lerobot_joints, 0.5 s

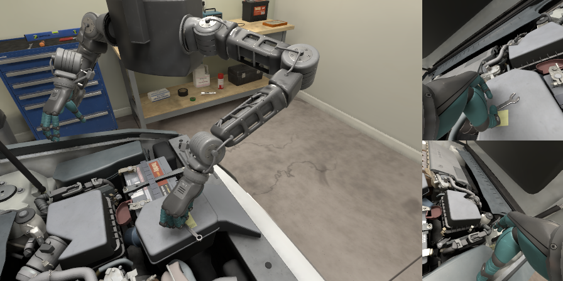R joints 22 29 -34 141 16 -110 48, 407 -129 397, -1 1 -100, 100 0 -1, 96, tips 15 -12 123, 21 106 124, 4 106 125, -13 107 122. L joints 68 77 -91 109 61 -35 27, 524 346 281, 2 -1 -100, -95 32 -2, 9, tips 17 -30 106, 18 -64 108, 6 -43 74, -10 -40 66. Torso joints 376. Base. Camera 850 593 849, -73 -32 -60, -38 92 -3
{"right_j1.pos": 22.1, "right_j2.pos": 29.2, "right_j3.pos": -34.3, "right_j4.pos": 140.9, "right_j5.pos": 15.8, "right_j6.pos": -110.5, "right_j7.pos": 48.2, "right_grip.pos": 100, "right_thumb_x.pos": 15.0, "right_thumb_y.pos": -12.0, "right_thumb_z.pos": 123.1, "right_index_x.pos": 21.1, "right_index_y.pos": 105.6, "right_index_z.pos": 124.2, "right_middle_x.pos": 4.0, "right_middle_y.pos": 106.3, "right_middle_z.pos": 125.3, "right_ring_x.pos": -12.5, "right_ring_y.pos": 106.7, "right_ring_z.pos": 121.6, "left_j1.pos": 68.0, "left_j2.pos": 76.6, "left_j3.pos": -90.6, "left_j4.pos": 109.0, "left_j5.pos": 60.7, "left_j6.pos": -35.2, "left_j7.pos": 26.7, "left_grip.pos": 9, "left_thumb_x.pos": 17.2, "left_thumb_y.pos": -30.0, "left_thumb_z.pos": 106.2, "left_index_x.pos": 17.6, "left_index_y.pos": -64.1, "left_index_z.pos": 108.3, "left_middle_x.pos": 6.5, "left_middle_y.pos": -43.1, "left_middle_z.pos": 74.1, "left_ring_x.pos": -10.0, "left_ring_y.pos": -40.3, "left_ring_z.pos": 66.0, "t1.pos": 376.3, "forward.pos": 0.0, "left.pos": 0.0, "turn_left.pos": 0.0}

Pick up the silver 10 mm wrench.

{"right_j1.pos": 22.1, "right_j2.pos": 29.2, "right_j3.pos": -34.3, "right_j4.pos": 140.9, "right_j5.pos": 15.8, "right_j6.pos": -110.5, "right_j7.pos": 48.2, "right_grip.pos": 100, "right_thumb_x.pos": 14.9, "right_thumb_y.pos": -12.0, "right_thumb_z.pos": 123.1, "right_index_x.pos": 21.1, "right_index_y.pos": 105.6, "right_index_z.pos": 124.3, "right_middle_x.pos": 3.9, "right_middle_y.pos": 106.3, "right_middle_z.pos": 125.3, "right_ring_x.pos": -12.6, "right_ring_y.pos": 106.7, "right_ring_z.pos": 121.6, "left_j1.pos": 70.0, "left_j2.pos": 76.8, "left_j3.pos": -88.8, "left_j4.pos": 109.7, "left_j5.pos": 63.9, "left_j6.pos": -38.5, "left_j7.pos": 24.8, "left_grip.pos": 9, "left_thumb_x.pos": 17.0, "left_thumb_y.pos": -30.3, "left_thumb_z.pos": 106.3, "left_index_x.pos": 17.7, "left_index_y.pos": -64.2, "left_index_z.pos": 108.2, "left_middle_x.pos": 6.5, "left_middle_y.pos": -43.2, "left_middle_z.pos": 74.3, "left_ring_x.pos": -10.0, "left_ring_y.pos": -40.3, "left_ring_z.pos": 66.1, "t1.pos": 376.3, "forward.pos": 0.0, "left.pos": 0.0, "turn_left.pos": 0.0}
